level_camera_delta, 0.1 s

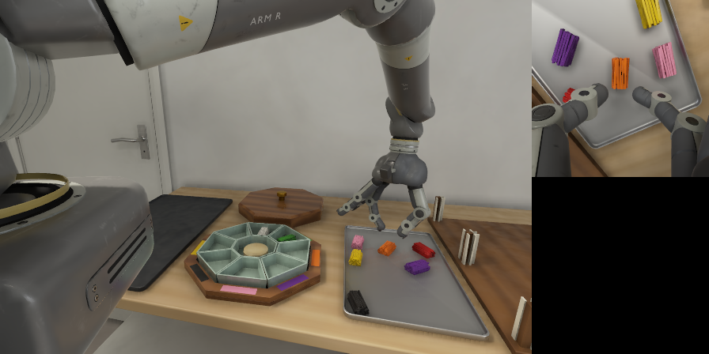R 295 305 642, -9 99 -9, -70 0 72, 29, tips 0 -27 176, 30 119 162, 0 25 178, -30 123 159. Base. Camera 1193, -1 27 96, 100 2 0

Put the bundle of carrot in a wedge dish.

R500508501500499500501t500500500i500504496m500500499r500502498 B500500500
